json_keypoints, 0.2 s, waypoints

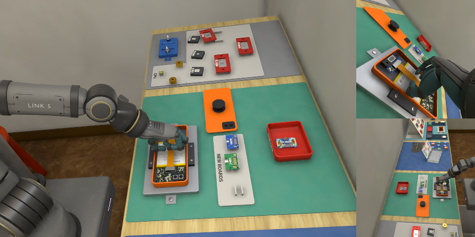R 381 146 27, 5 0 -100, 100 -1 5, 11, tips 14 22 90, 14 57 91, 5 36 62. Camera 493 -332 611, -12 70 -70, 99 3 -14
{"arm": {"points": [374.5, 146.1, 146.9, 365.1, 146.0, 26.2, 396.5, 145.6, 27.9], "thumb": [14.5, 22.3, 90.4], "index": [14.3, 56.6, 91.3], "middle": [5.5, 36.1, 62.2]}}

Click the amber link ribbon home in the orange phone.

{"arm": {"points": [374.8, 145.8, 149.5, 365.2, 145.8, 28.8, 397.3, 145.3, 30.5], "thumb": [14.5, 21.0, 90.8], "index": [14.0, 56.9, 91.3], "middle": [5.5, 36.1, 62.4]}}
